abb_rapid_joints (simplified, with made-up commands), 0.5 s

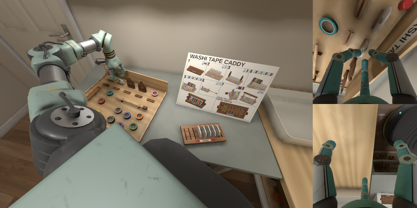R joints 84 94 -84 124 -125 109 85, 303 -469 151, 0 0 -100, 0 100 0, 142, tips 0 -82 147, 71 41 147, -71 41 147. L joints 58 82 -66 69 -119 92 36, 392 672 80, 7 2 -100, 22 98 3, 22, tips 0 19 147, 17 -9 146, -16 -9 146. Torso joints 365. Base. Head 42 52. Camera 80 51 593, 46 41 -78, 66 -75 0
T_ROB_R: MoveAbsJ [83.7,93.9,-84.2,124.1,-124.7,108.6,85.4], v10, fine, tool0;
T_ROB_R: g_MoveTo 142.1;
T_ROB_R: Set_thumb [0.0,-81.8,146.7];
T_ROB_R: Set_index [70.7,40.8,146.7];
T_ROB_R: Set_middle [-70.7,40.8,146.7];
T_ROB_L: MoveAbsJ [58.4,82.0,-66.1,69.4,-119.0,92.3,36.5], v10, fine, tool0;
T_ROB_L: g_MoveTo 21.9;
T_ROB_L: Set_thumb [0.0,19.0,146.9];
T_ROB_L: Set_index [16.5,-9.3,146.3];
T_ROB_L: Set_middle [-16.5,-9.3,146.4];
Set_torso [364.7];
Set_base [0.0,0.0,0.0];
Set_head [41.6,51.6];

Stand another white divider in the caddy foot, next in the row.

T_ROB_R: MoveAbsJ [83.6,93.8,-84.2,124.0,-124.7,108.5,85.4], v10, fine, tool0;
T_ROB_L: MoveAbsJ [60.1,81.4,-72.8,69.1,-115.1,86.1,39.5], v60, fine, tool0;
T_ROB_L: Set_thumb [0.0,18.9,146.9];
T_ROB_L: Set_index [16.4,-9.3,146.3];
T_ROB_L: Set_middle [-16.3,-9.3,146.4];
Set_head [41.5,51.5];
